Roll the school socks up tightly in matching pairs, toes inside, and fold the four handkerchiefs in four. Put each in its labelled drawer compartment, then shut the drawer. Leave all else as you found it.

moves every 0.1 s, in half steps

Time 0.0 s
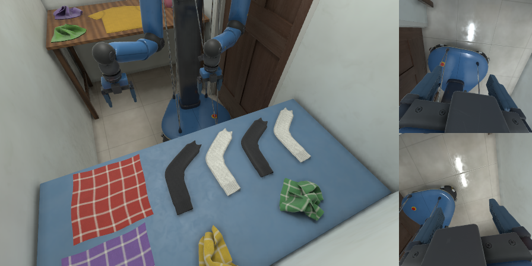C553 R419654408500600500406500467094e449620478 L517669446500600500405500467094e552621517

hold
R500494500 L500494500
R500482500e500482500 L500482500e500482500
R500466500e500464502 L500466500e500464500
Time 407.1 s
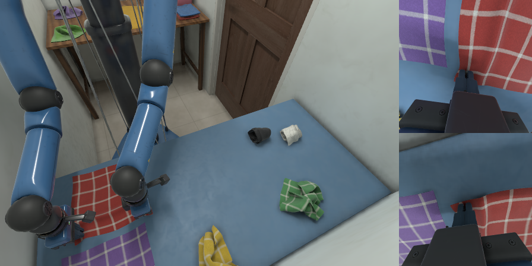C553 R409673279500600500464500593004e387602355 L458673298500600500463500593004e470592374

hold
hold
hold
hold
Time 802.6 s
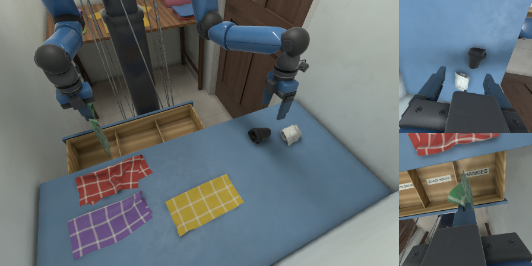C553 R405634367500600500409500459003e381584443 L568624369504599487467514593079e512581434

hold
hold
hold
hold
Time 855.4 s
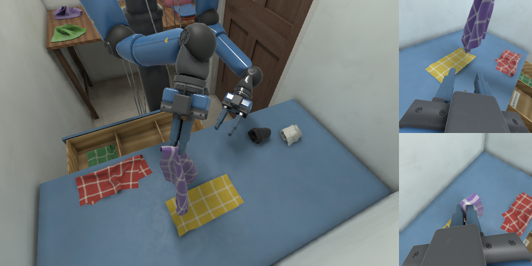C553 R490593306481571432404500527010e443578395 L523631351452538421414500551041e510588463

hold
hold
hold
hold
hold
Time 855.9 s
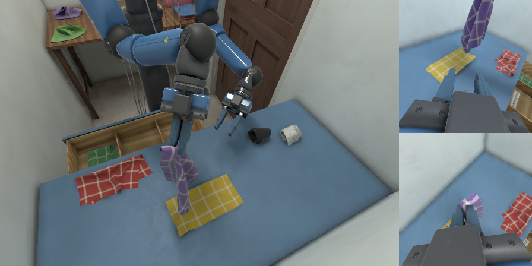C553 R490593306481571432404500527010e443578395 L523631351452538421414500551041e510588463

hold
hold
hold
hold
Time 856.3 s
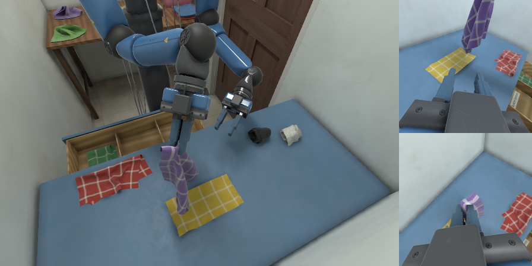C553 R490593306481571432404500527010e443578395 L523631351452538421414500551041e510588463

hold
hold
R498500499500504500500 L499500497
R496498498500508500500 L496500494500502500500
R497498497500512500500 L493502490497502501500
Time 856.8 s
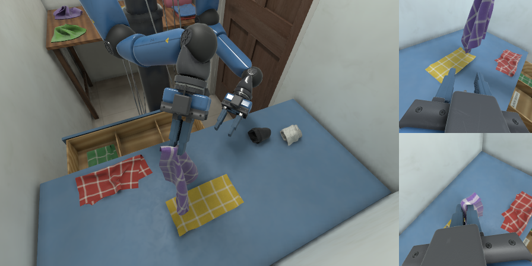C553 R489593306480571432404500529010e444577394 L523631350452538421414500552041e511588462

R496500494500514500500 L492504488497502501500
R494500493500518500500 L491504487499504502500
R492500494500520500500 L491502485497504501500
R494498495500520500500 L491502485497504501500
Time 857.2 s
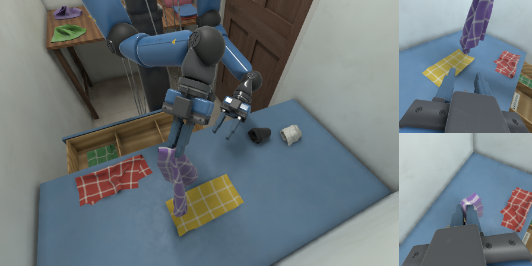C553 R488593304470571436409500542010e447575391 L521632347450536421416500554041e512588460

R494498495500520500500 L490502484497504503500
R492498494500520500500 L490502484
R492500494500520500500 L490504484497504501500
R494500493500520500500 L490504484497504501500
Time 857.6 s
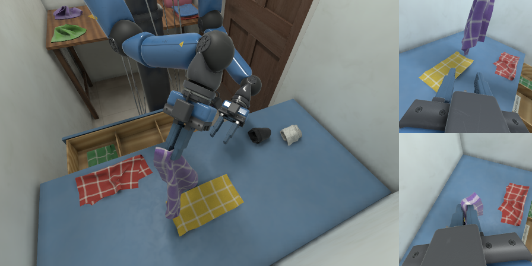C553 R486593303461571441417501556010e450571388 L518633343447533422417500556041e514588456

R494498493500520500500 L490502484497504501500
R494498495502520501500 L490502484499504502500
R494498495502520501500 L490502484499504502500
R494500495500520500500 L491504485497504501500
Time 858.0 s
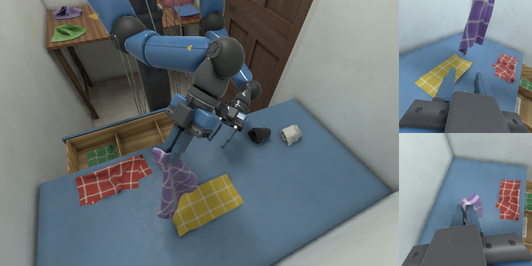C553 R485593302452571449427500569010e454567383 L516634340444532423419500559041e516587452

R494500495500520500500 L491504485497504501500
R495498496500520500500 L490502484497504501500
R495498496500520500500 L490504484497504501500
R495500496500520500500 L491504485497502501500
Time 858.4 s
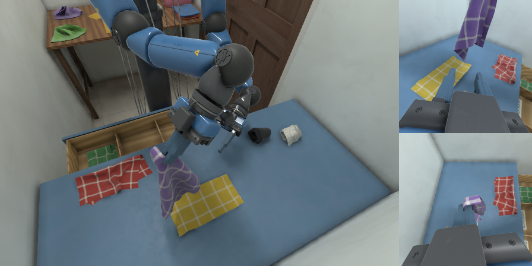C553 R484593301445571456437500578002e458562379 L514635337442530424421500561041e517586447

R495500496500518500500 L492502488499502502500
R495498498500512500500 L493502490499502502500
R496498498501508498500 L494500493497502501500
hold
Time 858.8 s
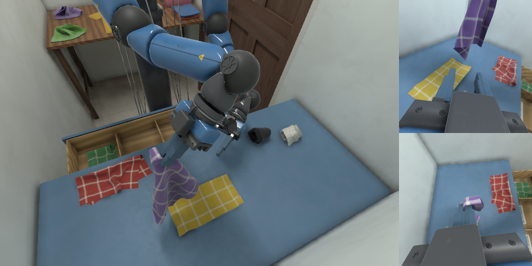C553 R483593300440571463447500585002e460558376 L512635334440528425422500562041e518585444

R499498502500502500500
hold
hold
hold
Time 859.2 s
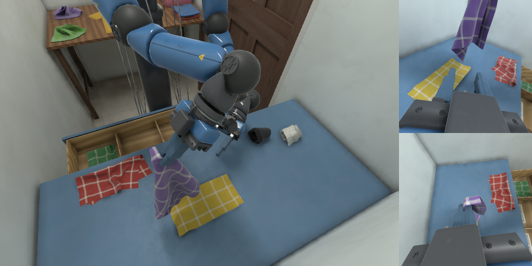C553 R483593300440571464448500586002e460557376 L512635334440527425422501563041e518585444

R500500500
hold
hold
hold
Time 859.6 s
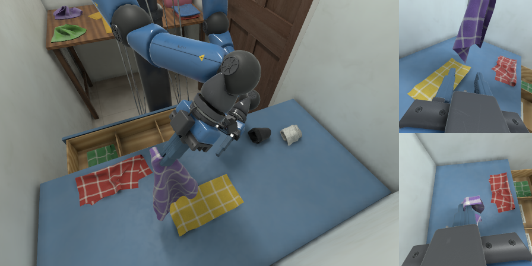C553 R483593300440571464448500586002e460557376 L512635334440527425422500563041e518585444

hold
hold
hold
hold
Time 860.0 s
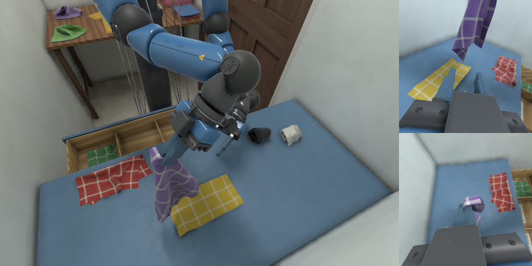C553 R483593300440571464448500586002e460557376 L512635334440527425422500563041e518585444

hold
hold
hold
hold
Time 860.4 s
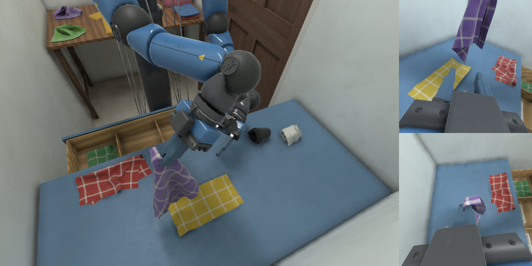C553 R483593300440571464448500586002e460557376 L512635334440527425422500563041e518585444

hold
hold
hold
hold
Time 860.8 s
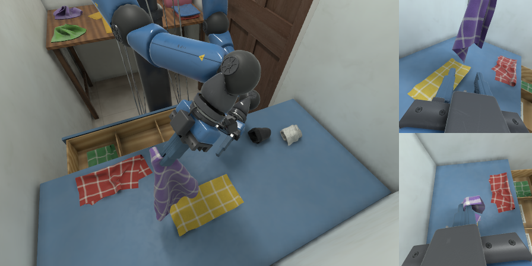C553 R483593300440571464448500586002e460557376 L512635334440527425422500563041e518585444

hold
hold
hold
hold
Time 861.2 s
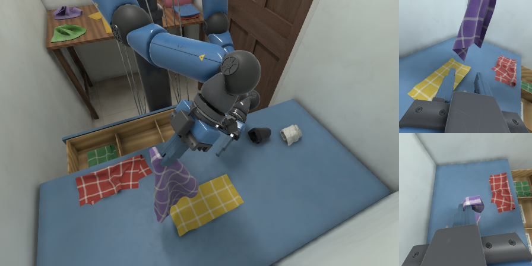C553 R483593300440571464448500586002e460557376 L512635334440527425422500563041e518585444

hold
hold
hold
hold
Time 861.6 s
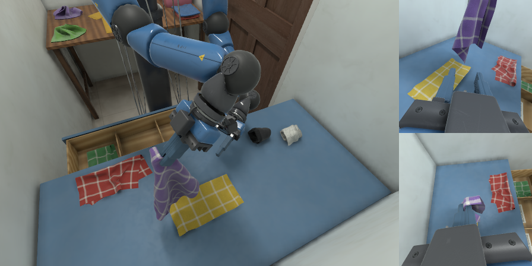C553 R483593300440571464448500586002e460557376 L512635334440527425422500563041e518585444

hold
hold
hold
hold
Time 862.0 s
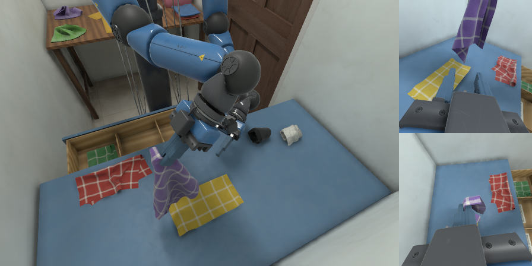C553 R483593300440571464448500586002e460557376 L512635334440527425422500563041e518585444

hold
hold
hold
hold
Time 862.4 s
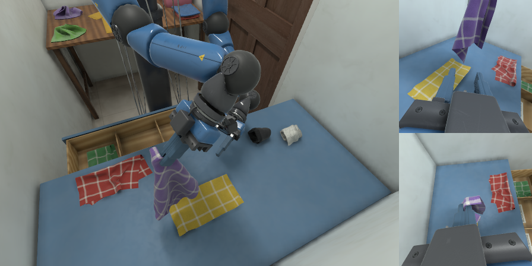C553 R483593300440571464448500586002e460557376 L512635334440527425422500563041e518585444

hold
hold
hold
hold
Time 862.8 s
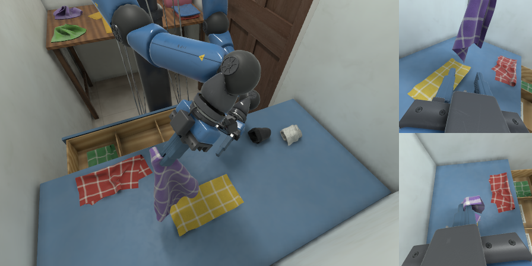C553 R483593300440571464448500586002e460557376 L512635334440527425422500563041e518585444

hold
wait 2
R500500500496502498500
R500500500494506495500
R500500500490510493500
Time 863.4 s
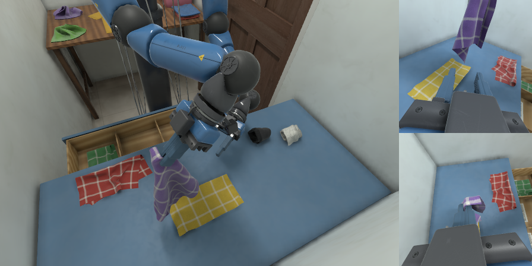C553 R483593300440571463449502586002e460558376 L512635334440527425422500563041e518585444

R500498500488512492500
R502498501487514490500
R503500499483516488500
R501500498483516488500
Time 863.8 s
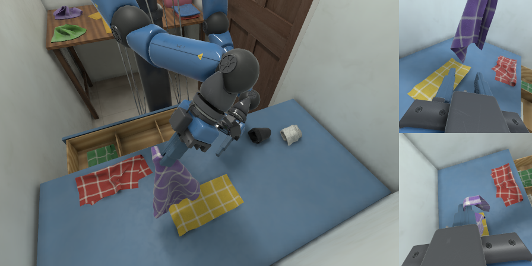C553 R483593300441572462461516591002e459558376 L512635334440527425422500563041e518585444

R500498500483516488500
R500500500483516488500
R502500501483516488500
R502500501485516489500
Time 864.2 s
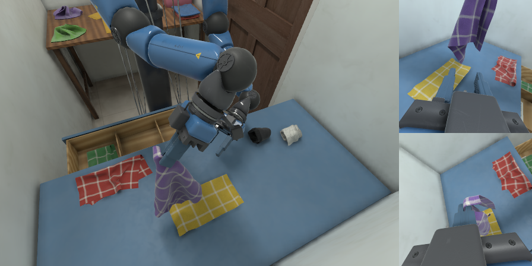C553 R483593299443572460474530592002e459560377 L512635334440527425422500563041e518585444

R500500500485516489500
R501500498483516488500
R501498498483516488500
R500498500483516488500
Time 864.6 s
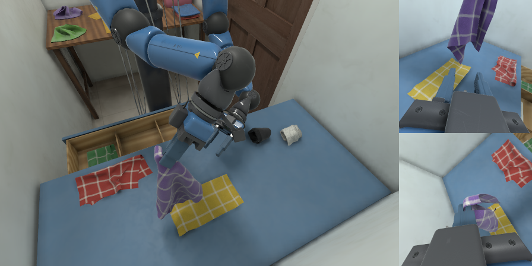C553 R484593299444572458489543589002e458561378 L512635334440527425422500563041e518585444

R500498500483516488500
R500500500485516489500
R500500500485516489500
R500500500483516488500
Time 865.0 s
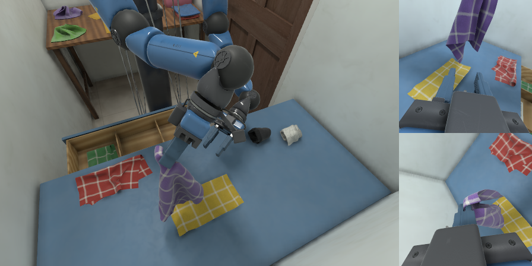C553 R484593299445572457504554584002e458561378 L512635334440527425422500563041e518585444

R503498499483516488500
R503498499483516488500
R500498500485516489500
R500500500485516489500
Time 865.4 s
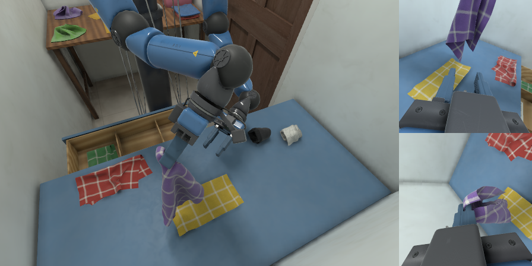C553 R484593299446571454518562576002e457562379 L512635334440527425422500563041e518585444

R500500500487514490500
R500500500491510491500
R500498500494506495500
R500498500496504498500
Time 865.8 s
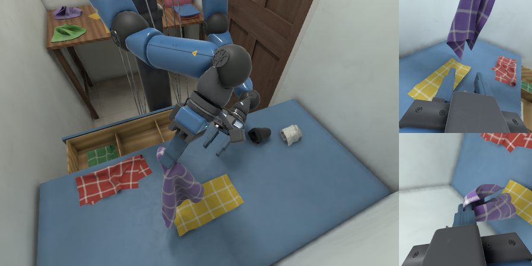C553 R484593299447571453530567568002e457563380 L512635334440527425422500563041e518585444

hold
hold
hold
hold
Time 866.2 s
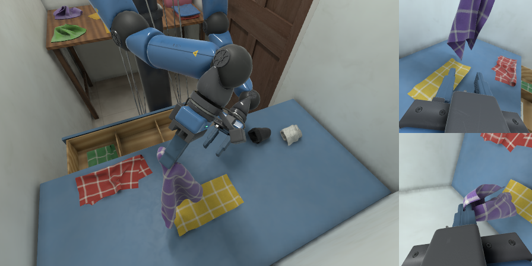C553 R484593299447570453530568567002e457563379 L512635334440527425422500563041e518585444

hold
hold
hold
hold
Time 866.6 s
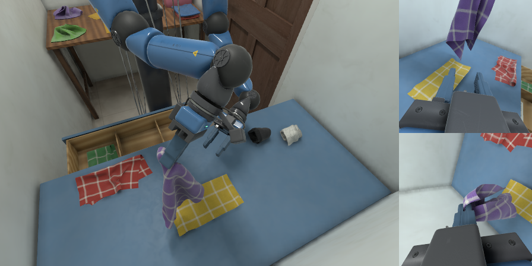C553 R484593299447570453530568567002e457563379 L512635334440527425422500563041e518585444

R504500502
R508500501
R514498504
R518498504
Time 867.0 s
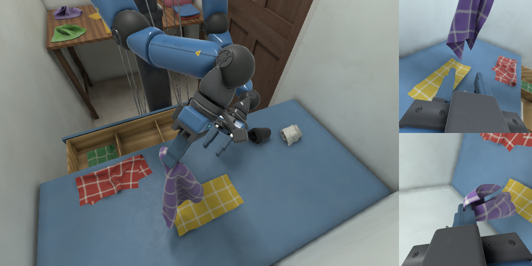C553 R486593299446570453530568567002e458562379 L512635334440527425422500563041e518585444

R522500505
R525500507
R526498505
R524498504
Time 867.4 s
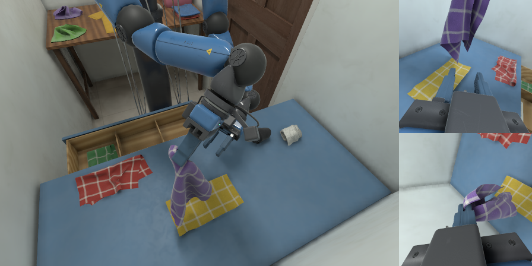C553 R491593300446570453530568567002e462558379 L512635334440527425422500563041e518585444

R522500505501500498500
R520500505
R514500502
R510498502
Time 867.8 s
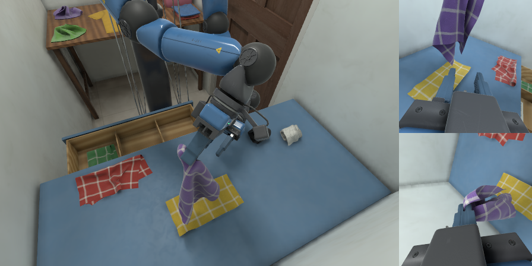C553 R496593301447571454530567568002e465556378 L512635334440527425422500563041e518585444

R505498502
hold
hold
hold
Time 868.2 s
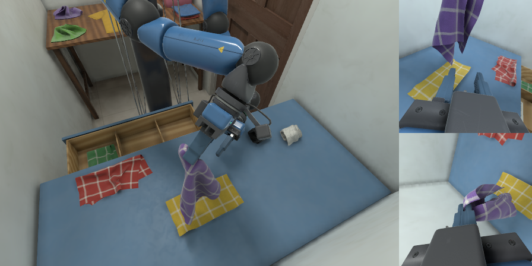C553 R496593301447571454530567568002e465555378 L512635334440527425422500563041e518585444

hold
L499500497
L497500492500496500500
L494498484501494498500
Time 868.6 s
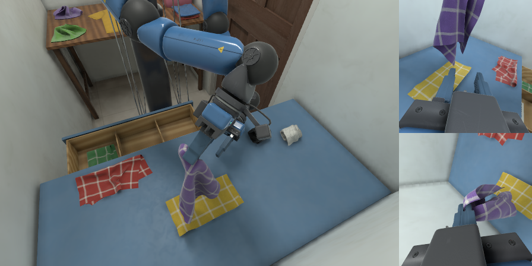C553 R496593301447571454531567568002e465555378 L512635333440527425422500562041e518585444

L489498480501490498500
L488498473499486497500
L485498469499484497500
L483496466499482497500
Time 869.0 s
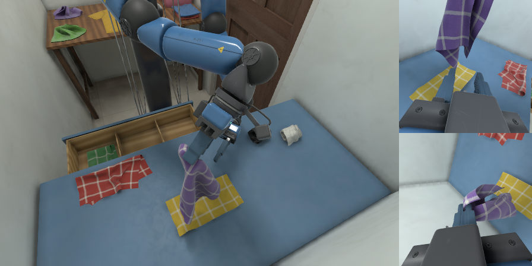C553 R496593301447571454530567568002e465555378 L509635327449528419416502554041e516585444

L481494465499478497500
L479492464499476497500
L476492465496474498500
L477492470496472498500
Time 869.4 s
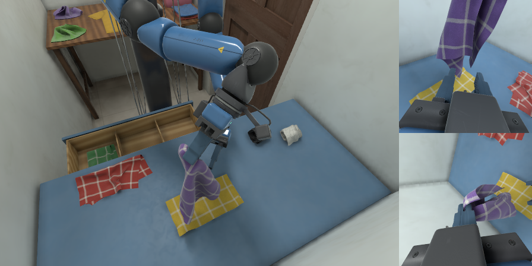C553 R496593301447571454530567568002e465555378 L505634320462528412409504540041e513585444

L476490476498470499500
L474486479498470499500
L475486487497470501500
L476488496497470501500
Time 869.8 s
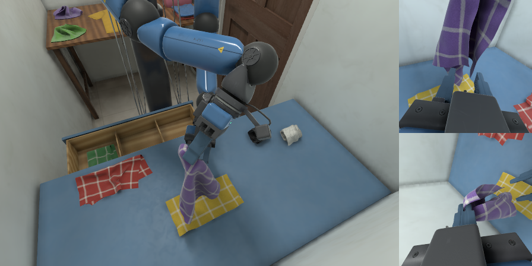C553 R496593301447571454530567568002e465555378 L499631314486526405401505516041e508586444

L477488503497468501500
L478488510497470503500
L479490517498472504500
L478490523499472502500
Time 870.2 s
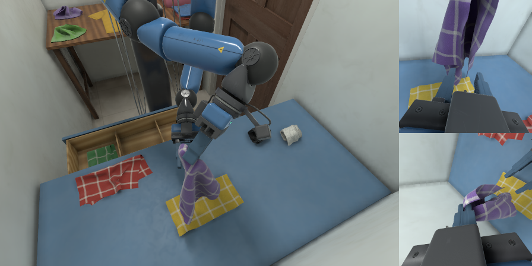C553 R496593301447571454531567568002e465555378 L494629316508525403400503493041e505586446

L481492527499472502500
L483492527499476502500
L485492528499478502500
L487494529499480502500
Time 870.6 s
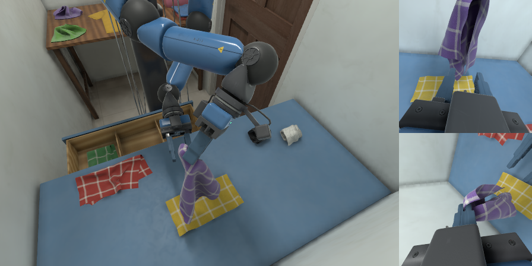C553 R496593301447571454531567568002e465555378 L490627323526525407404501474041e502586448

L489496528499484502500
L492498523499488502500
L494498517500490500500
L496498514500492500500
